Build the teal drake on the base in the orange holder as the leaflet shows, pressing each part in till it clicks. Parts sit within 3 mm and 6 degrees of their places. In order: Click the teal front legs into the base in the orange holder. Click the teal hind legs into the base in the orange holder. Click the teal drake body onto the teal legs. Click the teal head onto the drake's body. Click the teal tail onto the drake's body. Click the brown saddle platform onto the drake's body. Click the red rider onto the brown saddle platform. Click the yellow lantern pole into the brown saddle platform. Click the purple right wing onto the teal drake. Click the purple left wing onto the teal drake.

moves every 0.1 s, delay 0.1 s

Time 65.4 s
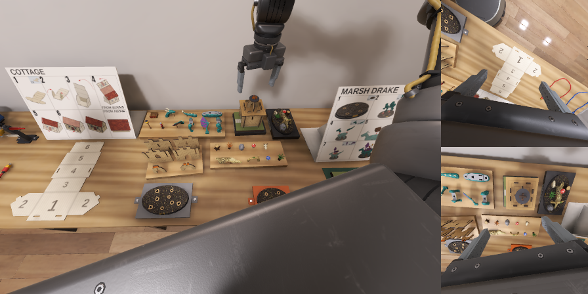C557 R530579364500600500595500531110e583498333 L358571277500600500405500469110e369482216 E482557

hold
R500498500 L500498500
R500494500e500494500 L500494500e500494500
R500488500e500488500 L500488500e500488500
R500482500e500481500 L500482500e499482500
R500477499e500478500 L500477499e500478500
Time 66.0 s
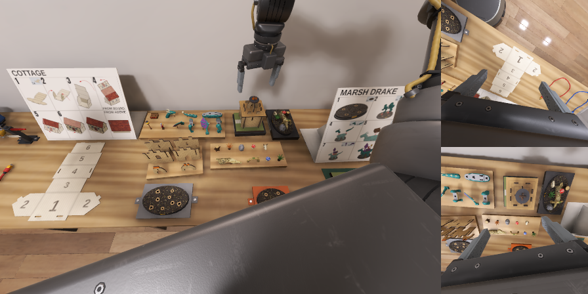C557 R530578364500600500595500531110e583496333 L358571277500600500405500469110e369481216 E482557

R500472500e500475499 L500472500e502475499
R500472500e500475499 L500473500e502475499
R501476500e500477499 L501476500e501477500
R500478500e500478500 L501478500e500478500
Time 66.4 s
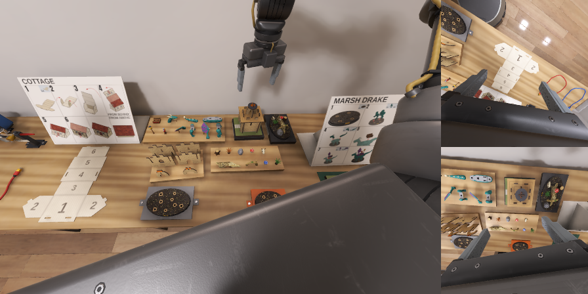C557 R530577364500600500595500531110e583496333 L358570277500600500405500469110e369480216 E482557

R500478500e500478500 L500477500e500478500
R500477500e500477500 L500477500e500477500
R500477500e500477500 L500477499e500477500
R500479500e500478501 L500479499e500478500
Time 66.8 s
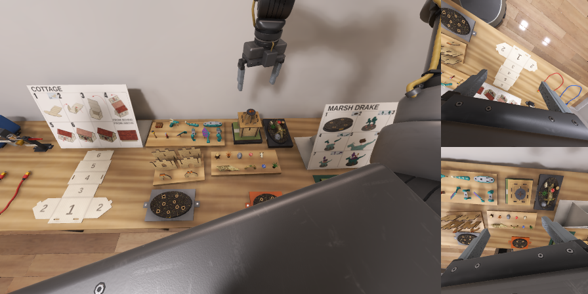C557 R530577364500600500595500531110e583495332 L358570277500600500405500469110e370480216 E482557

R500479500e500478500 L500479500e500478500
R500478499e500478500 L500478500e500478500
R500477500e500478500 L500477500e500478500
R500479500e500479500 L500478500e500478500
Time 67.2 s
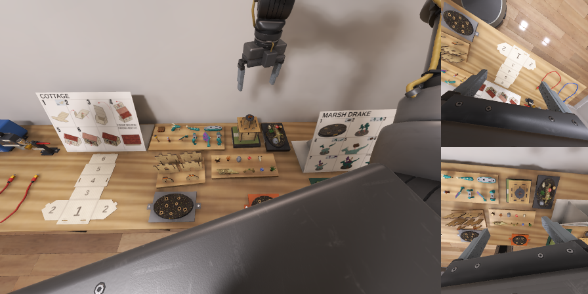C557 R530577363500600500595500531110e583496332 L358570277500600500405500469110e370480216 E482557

R500479500e500479500 L500479500e500479500
R500479500e500479500 L500479500e500479500
R500479500e500479500 L500479500e499479500
R500480500e500479501 L500480500e499479500
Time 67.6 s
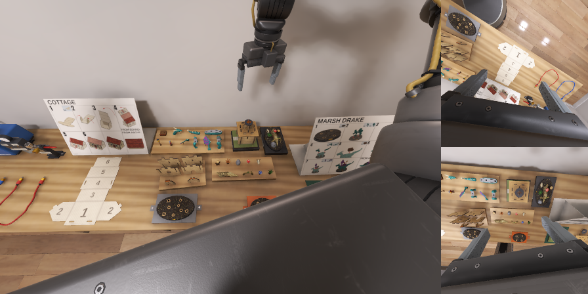C557 R530577364500600500595500531110e583496333 L358570277500600500405500469110e370480216 E482557

R500482499e501480501 L500482500e498480501
R501487500e501484502 L501487500e497483501
R501493500 L501493500
L500498500
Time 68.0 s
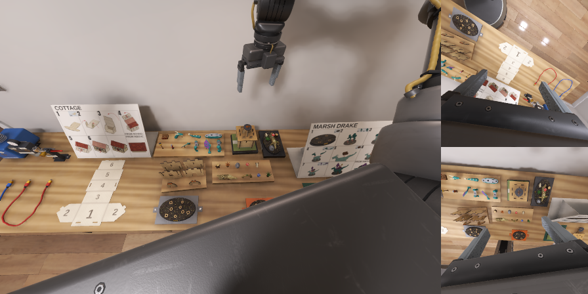C557 R530578364500600500595500531110e583497333 L358571277500600500405500469110e369482217 E482557

hold
hold
hold
hold
B500500498
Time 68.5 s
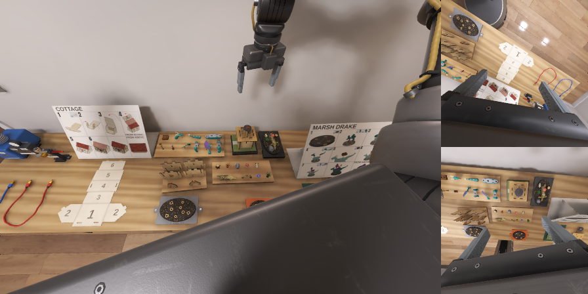C557 R530579364500600500595500531110e583498333 L358571277500600500405500469110e369482216 E482557

B500500494
B499500488
B498500482
B498500476
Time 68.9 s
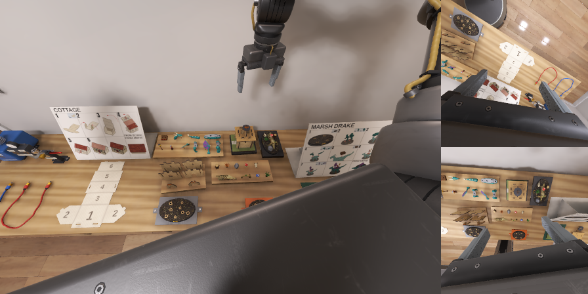C557 R530579364500600500595500531110e584498333 L358571277500600500405500469110e369482217 E482557

L502499500 B498500470
B497500465
R501500500 B496500460
B496500455
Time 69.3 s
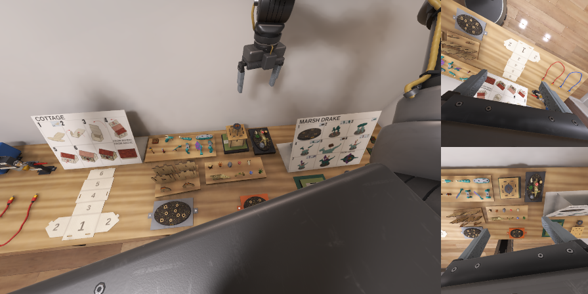C557 R530579364500600500595500531110e585498332 L358571277500600500405500469110e369482218 E482557

L501499500 B496500449
B496500445
R502500500 L501499501 B496500441
B495500437
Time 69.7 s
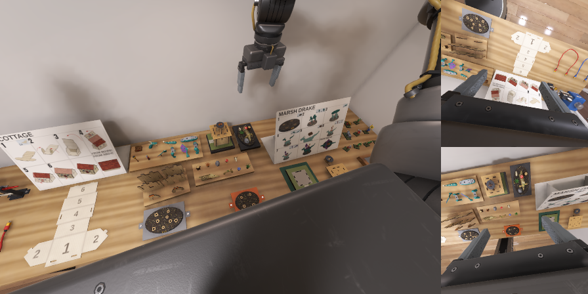C557 R531579363500600500595500531110e586498331 L358571277500600500405500469110e369482220 E482557

B494500432
B494500428
B494500424
B494501421
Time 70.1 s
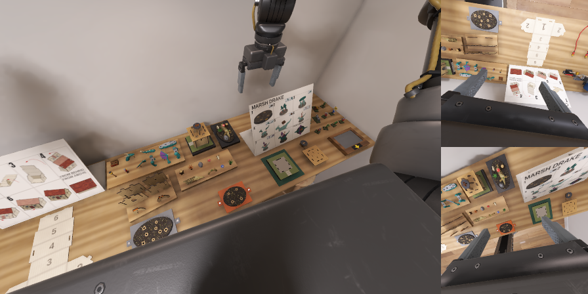C557 R531579363500600500595500531110e587498330 L358571277500600500405500469110e369482220 E482557

B493501419
R501500500 L501500501 B493501417
B493501415
B493501413
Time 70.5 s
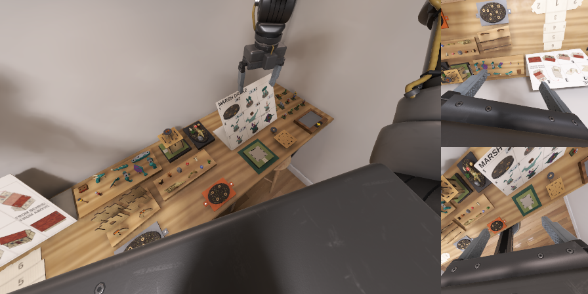C557 R531579363500600500595500531110e588498330 L358571277500600500405500469110e369482221 E482557

B493501412
B493501410
B493501411
B493501410
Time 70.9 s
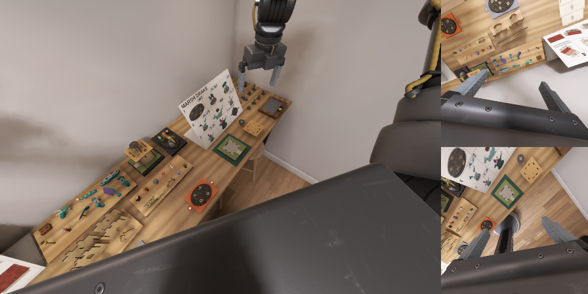C557 R531579363500600500595500531110e588498330 L358571277500600500405500469110e369482221 E482557

B493501410
B493501412
B493501411
B493501414
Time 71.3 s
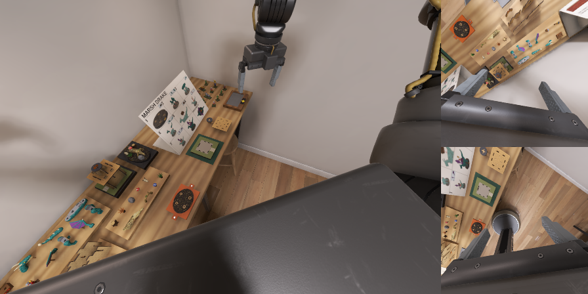C557 R531579363500600500595500531110e588498330 L358571277500600500405500469110e369482221 E482557

B493501415
B493501416
B494501420
B494501422
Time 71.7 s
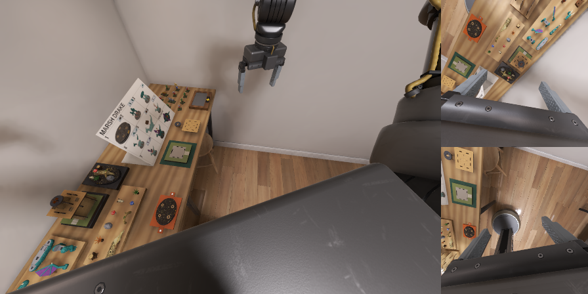C557 R531579363500600500595500531110e587498330 L358571277500600500405500469110e369482221 E482557

B494501425
B494501428
B495501432
B495501437
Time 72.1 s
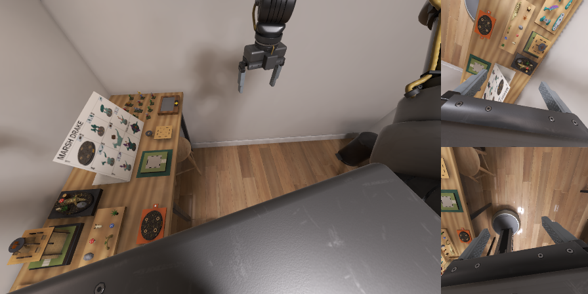C557 R531579363500600500595500531110e587498331 L358571277500600500405500469110e369482220 E482557

L499500499 B496501440
L499500499 B496501444
R499499500 B496501449
L500500499 B496501454
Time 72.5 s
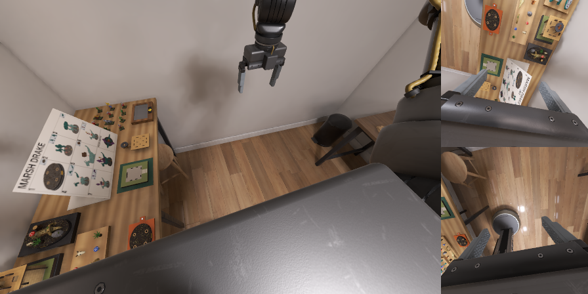C557 R531579363500600500595500531110e586498331 L358571277500600500405500469110e369482219 E482557

B497501460
R499500499 B498501465
L499500499 B498501470
B498501476
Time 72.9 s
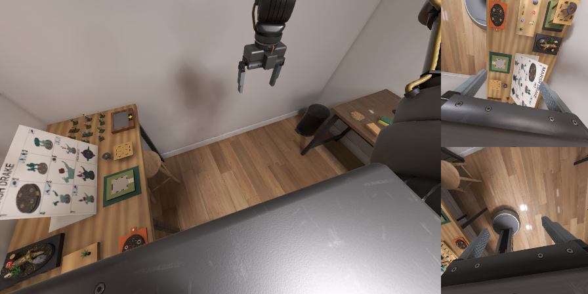C557 R531578364500600500595500531110e584498332 L358571277500600500405500469110e369482218 E482557

B499501481
B499501487
R499499500 L499500499 B500501493
B498501501
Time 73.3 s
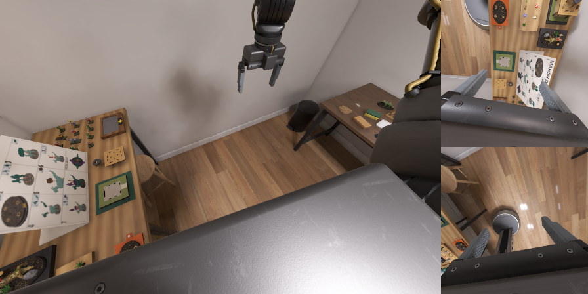C557 R531579363500600500595500531110e583498333 L358571277500600500405500469110e369482217 E482557

B491500515
R499500499 B480500531
R499499496 L500499495 B470499550
R499497493 B462498566
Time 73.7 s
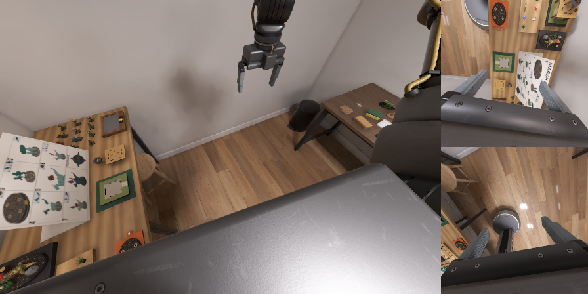C557 R530579363500600499595500531110e582498331 L358572276500600499405500469110e370482210 E482557

L500498490 B456497578
R498497495 B452496582
B451496582
B452496579
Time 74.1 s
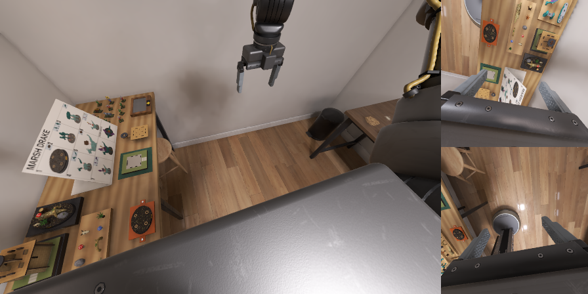C557 R530578364500600500595500531110e581498334 L358571276500600500405500469110e370482210 E482557

L503499502 B457496572
B463496562
R502501502 B471497547
L500501503 B481498528
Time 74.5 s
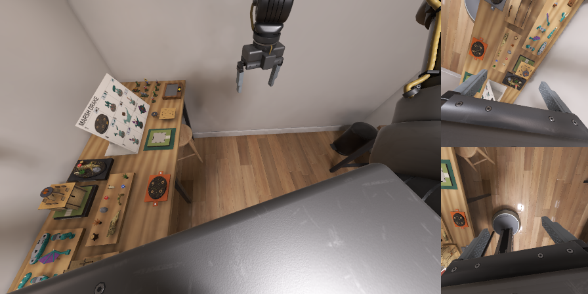C557 R530578364500600500595500531110e581498334 L357571276500600500405500469110e369482214 E482557

R501502504 L501501506 B491498512
R503503506 L502500508
hold
hold
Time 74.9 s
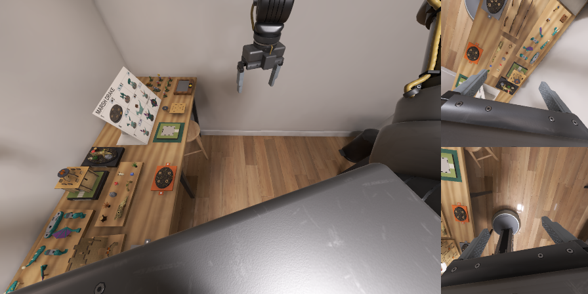C557 R530578364500600500595500531110e583498334 L358571277500600500405500469110e369482217 E482557

hold
hold
hold
hold
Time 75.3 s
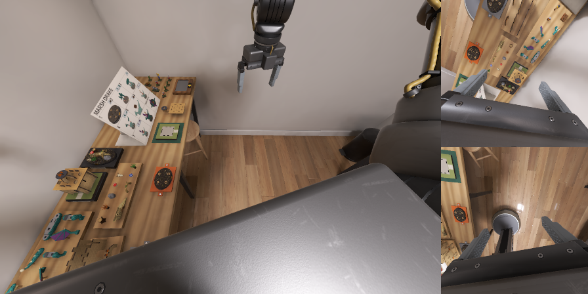C557 R530578364500600500595500531110e583498334 L358571277500600500405500469110e369482217 E482557

hold
R501501502
hold
B500500500 E502500
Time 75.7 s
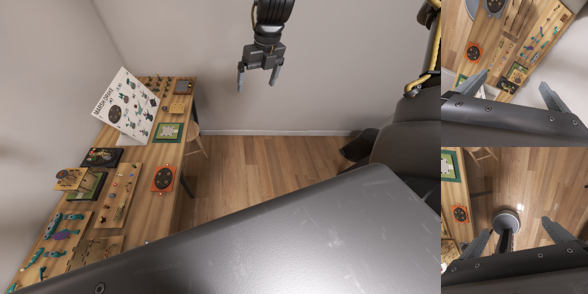C557 R530579363500600500595500531110e583498333 L358571277500600500405500469110e369482216 E482557

E515499
E541498
E575496
E607494
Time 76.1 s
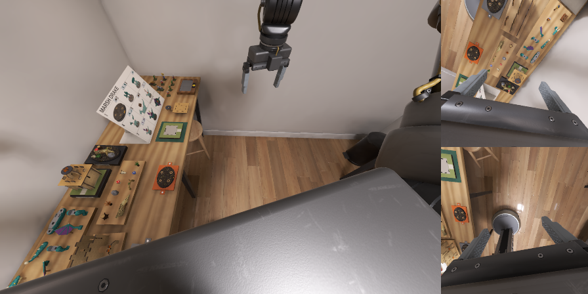C557 R542578360500600500597500522110e592498326 L362571289500600500403500478110e368482228 E487556

E633492
E649491
E652491
E643492
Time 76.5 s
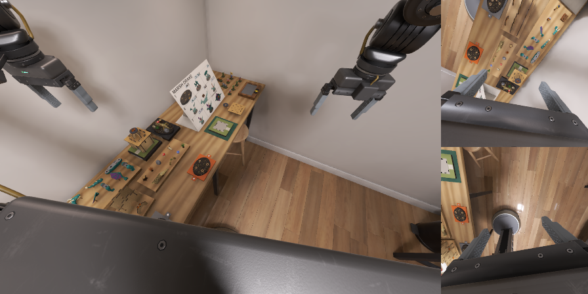C555 R602579319500600500595500469110e627498264 L411572351500600500405500531110e385483296 E518554

R500500500 E623493
E592495
E556497
hold
